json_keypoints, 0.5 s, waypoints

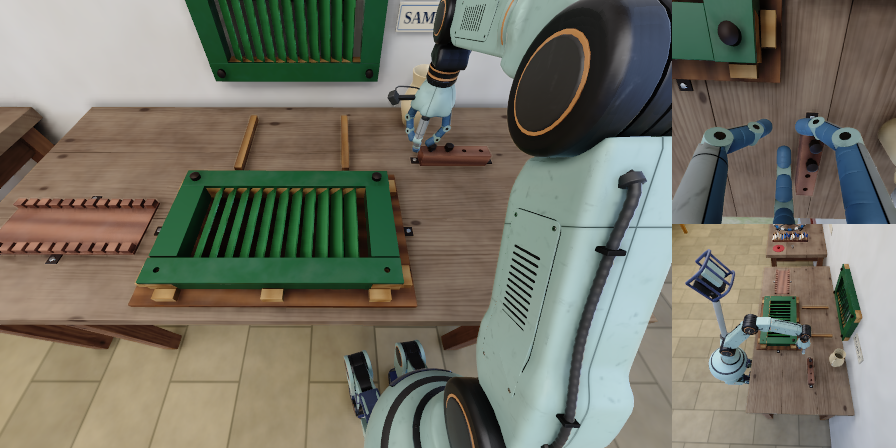R 522 -115 109, 0 0 -100, 77 -63 0, 31, tips 0 -24 147, 21 12 147, -20 12 146. Base. Head -11 56. Camera 46 196 517, 55 -11 -83, -19 -98 0
{"arm": {"points": [522.2, -115.2, 228.8, 502.3, -98.5, 108.9, 542.1, -130.9, 108.8], "thumb": [0.0, -23.9, 146.9], "index": [20.9, 11.6, 147.0], "middle": [-20.2, 11.6, 146.4]}, "base": [0.0, 0.0, 0.000], "head": [-0.195, 0.981]}

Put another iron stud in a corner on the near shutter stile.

{"arm": {"points": [560.2, -241.2, 207.4, 540.7, -224.2, 87.4, 579.3, -258.4, 87.4], "thumb": [0.0, -24.0, 146.9], "index": [21.0, 11.6, 146.9], "middle": [-20.3, 11.6, 146.4]}}
